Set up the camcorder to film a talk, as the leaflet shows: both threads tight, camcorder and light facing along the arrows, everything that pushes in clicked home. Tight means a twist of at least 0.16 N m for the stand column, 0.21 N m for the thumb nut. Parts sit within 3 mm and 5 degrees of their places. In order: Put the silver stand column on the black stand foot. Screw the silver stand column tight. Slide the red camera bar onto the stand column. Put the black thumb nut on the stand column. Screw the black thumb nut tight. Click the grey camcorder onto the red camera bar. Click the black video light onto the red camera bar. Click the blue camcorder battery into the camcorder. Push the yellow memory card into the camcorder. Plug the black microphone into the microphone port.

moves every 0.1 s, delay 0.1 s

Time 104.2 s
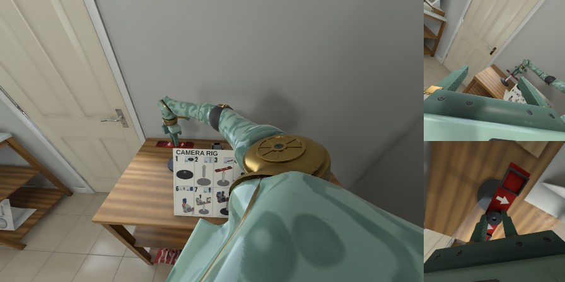C538 R452625400501600499553499415030e510561359 L396577216472507596586458528110e464595118 E437538

R501500500500555500500
R501500500500553500500
R501500500500553500500
R501500500500550500500
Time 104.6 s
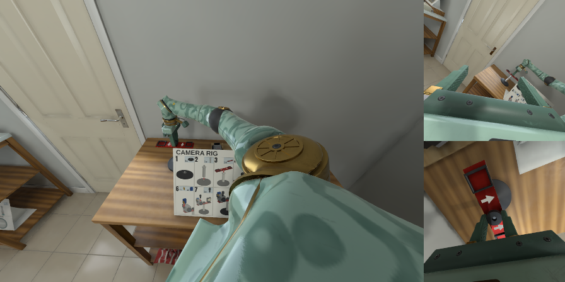C538 R452625400500600499473499404030e510563358 L396577216472507596586458528110e464595118 E437538

R501500500500531500500
hold
hold
hold
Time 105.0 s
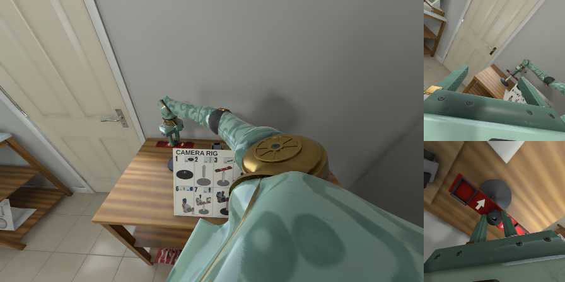C538 R452625400500600499439500421030e510564358 L396577216472507596586458528110e464595118 E437538

R501499500500500500510
hold
hold
hold
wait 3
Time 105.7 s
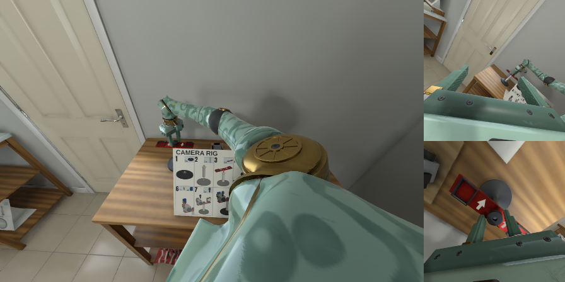C538 R452625400500600499439500421040e510564358 L396577216472507596586458528110e464595118 E437538

R500500499
R500500499500487500500
R500500500500466500500
R500499500500451500500
R500499500500447500500
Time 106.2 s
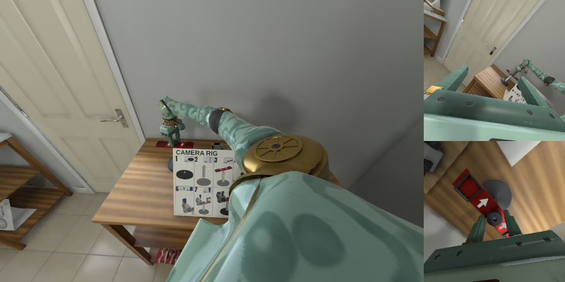C538 R452625400500600499461499408040e510564358 L396577216472507596586458528110e464595118 E437538

R500500500500446500500
R501500500500447500500
R501499499500446500500
R500499500501447500500
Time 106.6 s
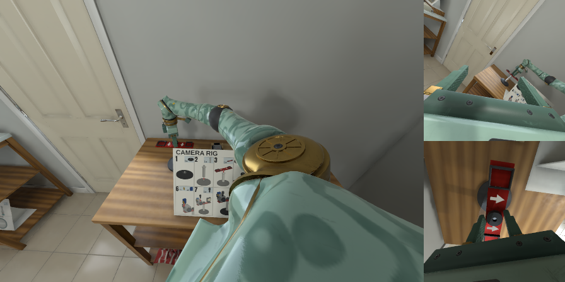C538 R452625400501600499541499409040e510561359 L396577216472507596586458528110e464595118 E437538

R500500500500448500500
R500499500500447500500
R500499500500447500500
R501500500500447500500
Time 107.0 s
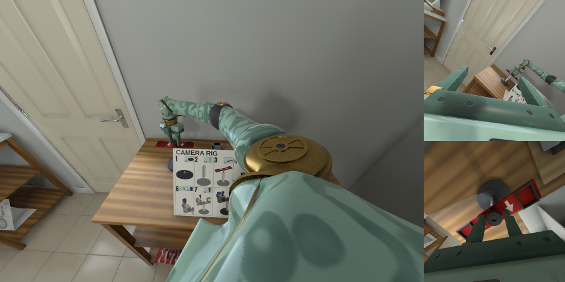C538 R452625400501600499595499468040e510559359 L396577216472507596586458528110e464595118 E437538

R500500499500446500500
R500500500500446500500
R500499500500447500500
R500499500500446500500
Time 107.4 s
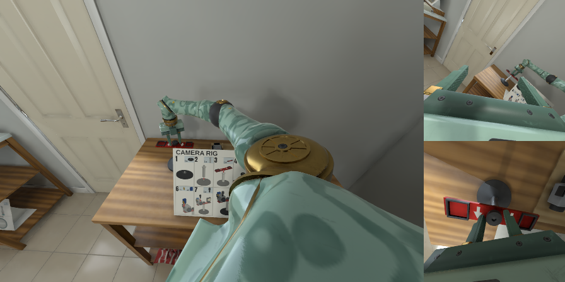C538 R452625400501600499588500547040e510558359 L396577216472507596586458528110e464595118 E437538

R500500499500446500500
R500499500500446500500
R501499500499446500500
R501500500499446500500
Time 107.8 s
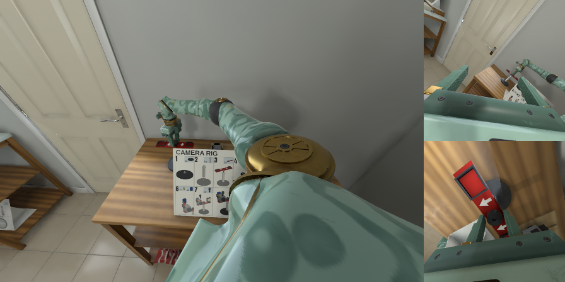C538 R452625400501600500525500597040e510556360 L396577216472507596586458528110e464595118 E437538

R500500500500446500500
R500499500500446500500
R500499499500459500500
R500500500500481501500
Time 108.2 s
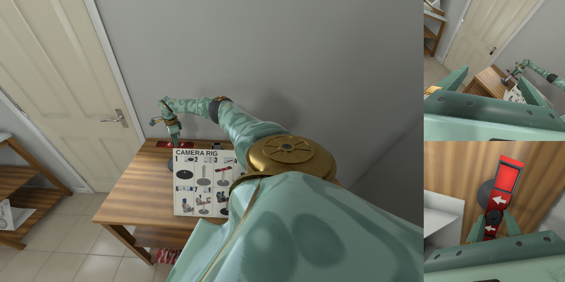C538 R452625400501600499446501584040e510555360 L396577216472507596586458528110e464595118 E437538

hold
R501499500500500500500
R500499500500500500460
hold
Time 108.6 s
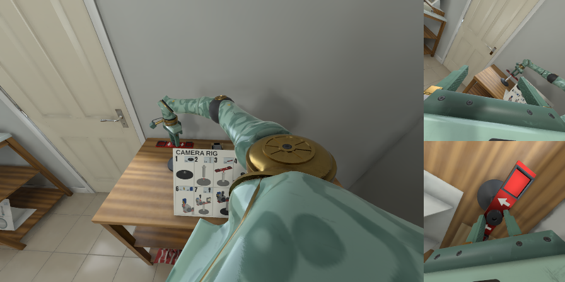C538 R452625400500600499432501573040e510554360 L396577216472507596586458528110e464595118 E437538

hold
hold
hold
hold
hold
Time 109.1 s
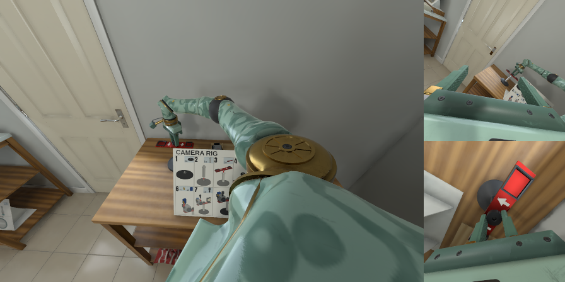C538 R452625400500600499432501573031e510554360 L396577216472507596586458528110e464595118 E437538

hold
R501500499500521500500
R501500499500542500500
R500500500500549500500e499506499
R500500500500549500500
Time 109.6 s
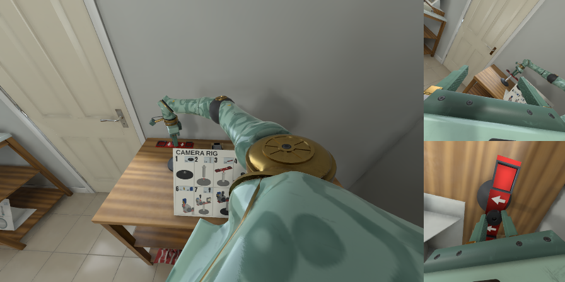C538 R452625400500600500467501594031e510555360 L396577216472507596586458528110e464595118 E437538

R500500500500549500500
R500500500500548500500
R500500500500549500500
R500500500500549500500
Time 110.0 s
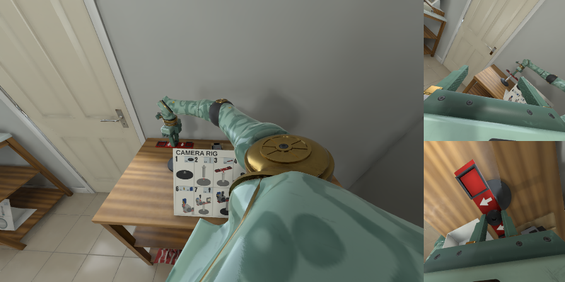C538 R452625400501600500541500591031e510557360 L396577216472507596586458528110e464595118 E437538

R500500500500549500500
R500500500500549500500
R500500500500548500500
R501500500500548501500
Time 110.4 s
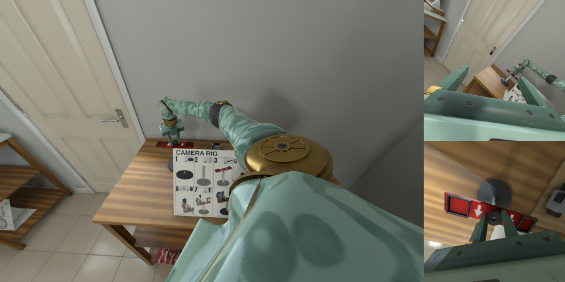C538 R452625400501600499592499539031e510558359 L396577216472507596586458528110e464595118 E437538

R501500500500549501500
R500500500500549500500
R500500500500549501500
R501500500500550501500
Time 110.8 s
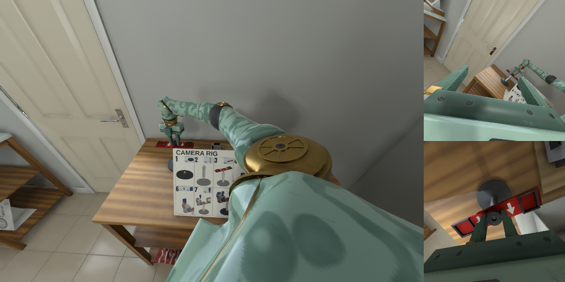C538 R452625400501600499594499465031e510560359 L396577216472507596586458528110e464595118 E437538

R501500501500548500500
R501500500500547500500
R501500500500538501500
R501500500500529500500
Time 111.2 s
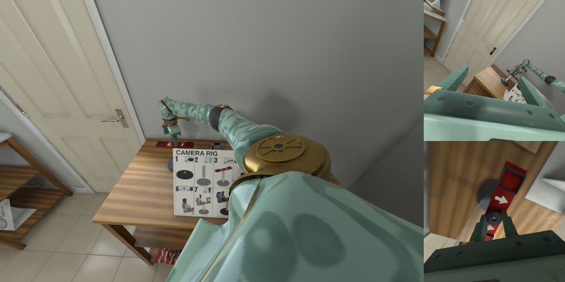C538 R452626400501600499548499412031e510561359 L396577216472507596586458528110e464595118 E437538

R501499500500525500500
R501499500500525500500
R501499500500524500500
R501500500500524500500
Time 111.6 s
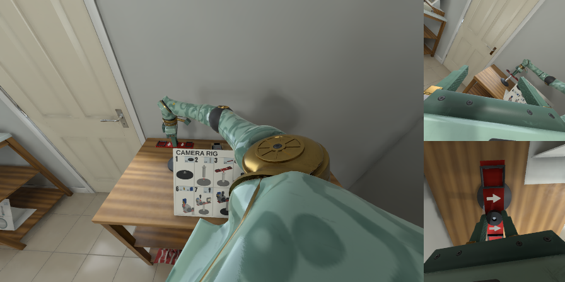C538 R452626400500600499510499401031e510562358 L396577216472507596586458528110e464595118 E437538

R501500500500525500500
R501499500500523500500
R501499500500514500500
hold
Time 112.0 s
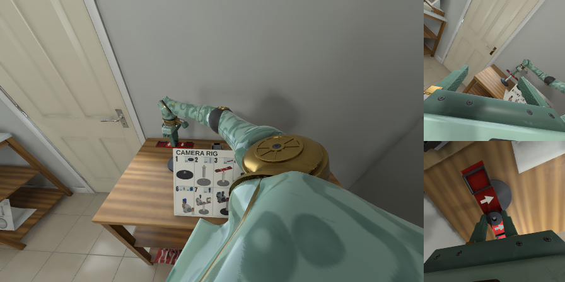C538 R452626400500600499477499403031e510563358 L396577216472507596586458528110e464595118 E437538

hold
R501499500500501500513
hold
hold
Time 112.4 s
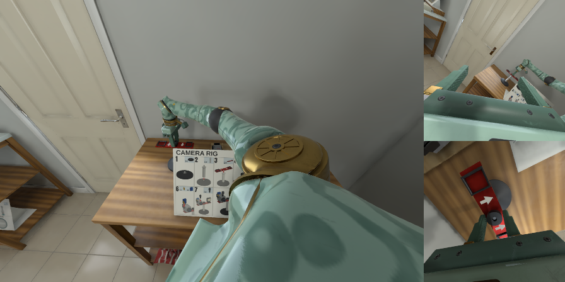C538 R452626400501600499475499403044e510563358 L396577216472507596586458528110e464595118 E437538

hold
R500498499
R501489500501498500500
R504480500501496500500
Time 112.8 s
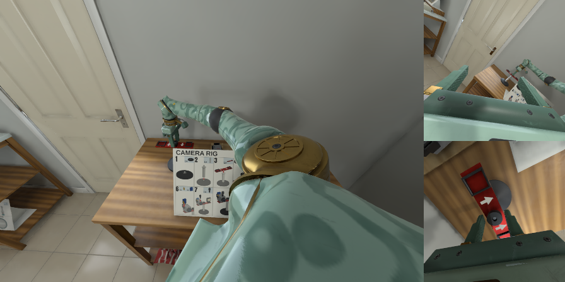C538 R452625400501600499475500403044e510563358 L396577216472507596586458528110e464595118 E437538

R511482501502489500500
R517488502504480501500e526498505
R523494502506474500500
R526497503507471499506
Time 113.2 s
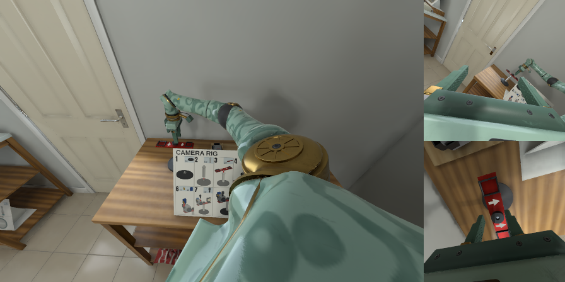C538 R457618401499600505497505400044e518560360 L396577216472507596586458528110e464595118 E437538

R528500505507470498500
R530503505507470498510
R532505506508472497500
R534507508509472495512
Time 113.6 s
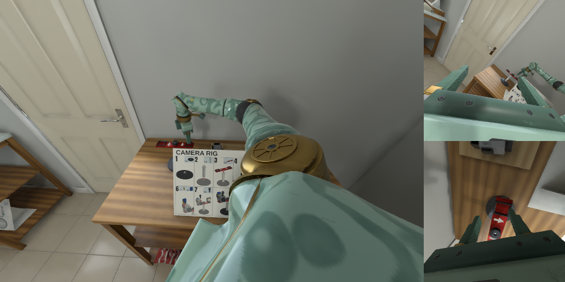C538 R470618403497599515542515411060e534558361 L396577216473507596586458528110e464595118 E437538

R535510509510472494500
R536512510510472493508
R536515510510472492500
R535518509509473491504
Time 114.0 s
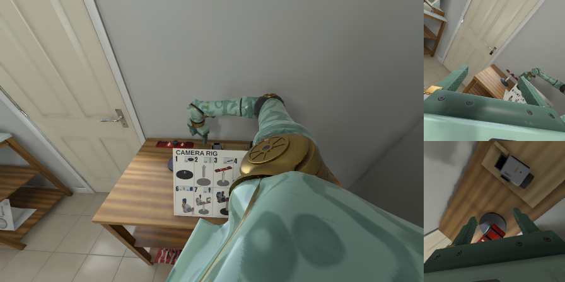C538 R486623407497596529578521440080e548553359 L396577216473507596586458528110e464595118 E437538

R534519509509474490500
R533520509509474489500
R532521508508475488500
R529521507507477489500
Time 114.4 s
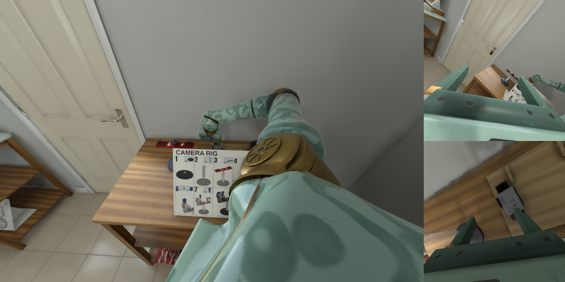C538 R501632411497591541597512480084e557547357 L396577216472507596586458528110e464595118 E437538

R523517506506482491500
R516511504504489494500
R508505502502495497500
hold
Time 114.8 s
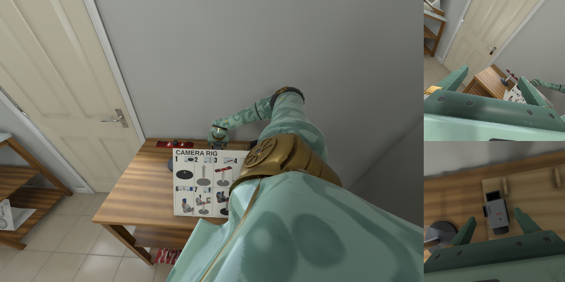C538 R510639413498588547600501504084e559546356 L396577216472507596586458528110e464595118 E437538

R500500500500500499500
hold
hold
R499510502
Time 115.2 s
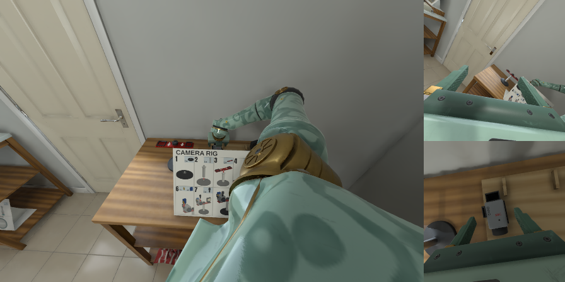C538 R510639413498588547600500504084e559546356 L396577216472507596586458528110e464595118 E437538

R499520505499501500500
R499522507
R500520507
R500517505
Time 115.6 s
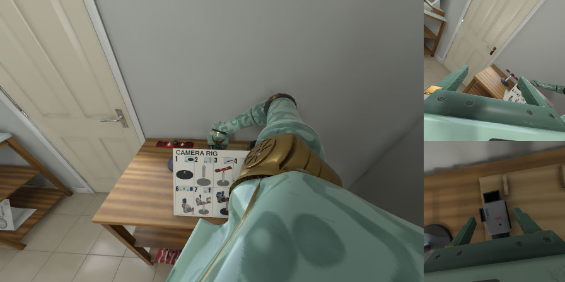C538 R510647416499589546600500504084e556551357 L396577216472507596586458528110e464595118 E437538

R500512503
R500506502
hold
hold
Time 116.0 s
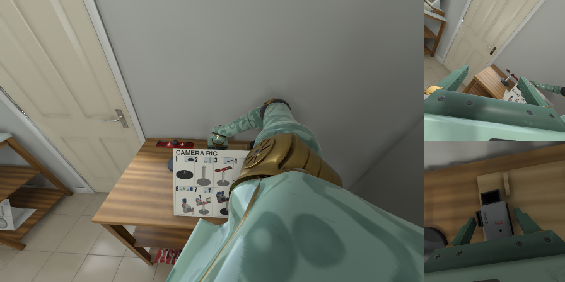C538 R510652417499589546600500504084e553556357 L396577216472507596586458528110e464595118 E437538

R500499500500500500460
R500499500500500500460
R500500500500500500460
R500500500500500500490
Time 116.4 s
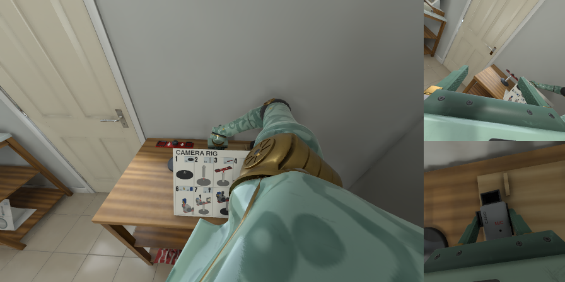C538 R510651417499589546600500504062e553556357 L396577216472507596586458528110e464595118 E437538

R500500500500500500490
R500500500500500500490
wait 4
R500489500
R498478500
R494471500500501500500
R490468501500502500500
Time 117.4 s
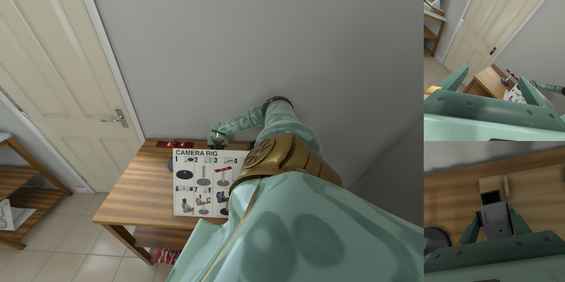C538 R509647417499589546600500504062e555553357 L396577216472507596586458528110e464595118 E437538

R483467502500503500500
R478468503499504500500
R472465504499505500500
R468463504499505500500
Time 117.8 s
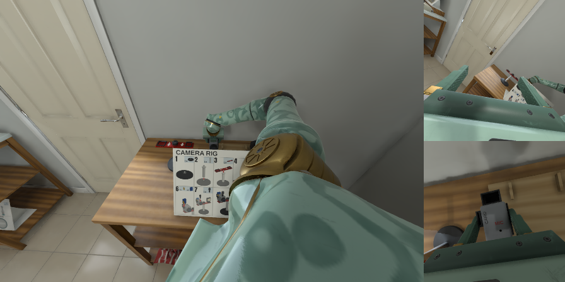C538 R502633418501589545600499499062e555550357 L396577216472507596586458528110e464595118 E437538

R464464502499504500500
R463467499499503499500
R460471496498501499500e468506507
R458475493498500499500
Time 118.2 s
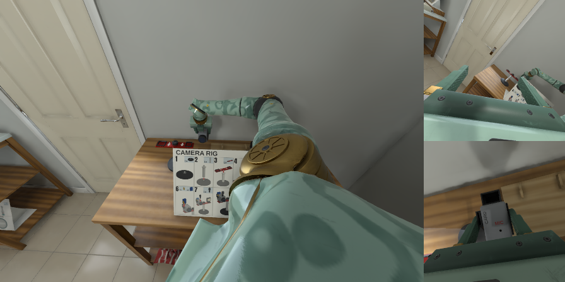C538 R489620419504590543600499493062e546554360 L396577216472507596586458528110e464595118 E437538

R456479490498498499500
R455484486497497499500
R454489484498497499500
R454493484e460493500
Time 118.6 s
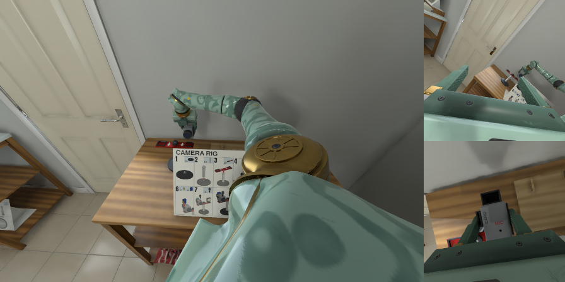C538 R468609415505592539600496495062e530556362 L396577216472507596586458528110e464595118 E437538

R453497484502499501500e463489498
R453499484504499502500e463491496
R457502484504500502500e465493494
R461503485504501502500e467494492
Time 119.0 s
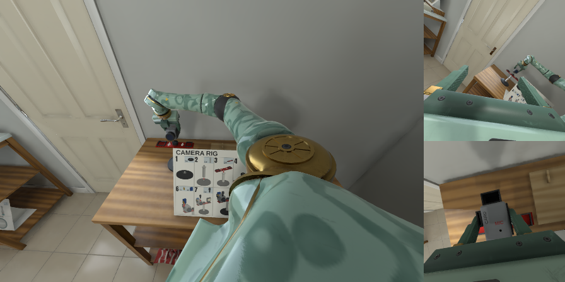C538 R447608408504591541600497497062e513553361 L396577216472507596586458528110e464595118 E437538

R471503489504501502500e475495493
R479502492503501502500e482495494
R490501496
hold
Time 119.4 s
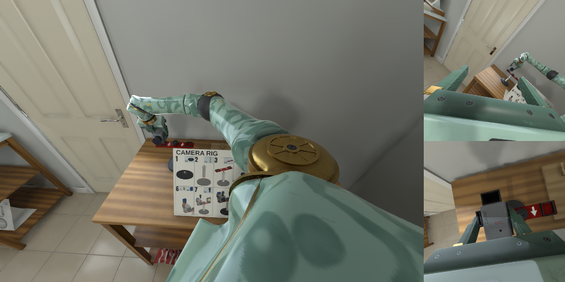C538 R434610403503589546600499495062e501550358 L396577216472507596586458528110e464595118 E437538

hold
R501499499501500500500
hold
R501499499500500500500
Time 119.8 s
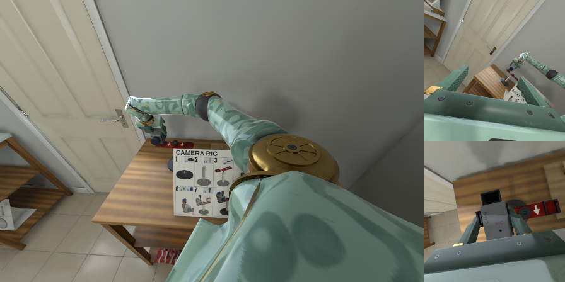C538 R432610403502588547600500495062e500550357 L396577216472507596586458528110e464595118 E437538

R501500500
R501503500
R501506500499500500500
R500506500
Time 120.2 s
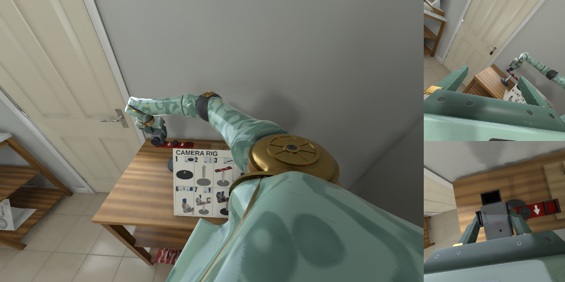C538 R432611403502588547600500495062e500551357 L396577216472507596586458528110e464595118 E437538

R500505499
R500505499
R500504499
R500502499
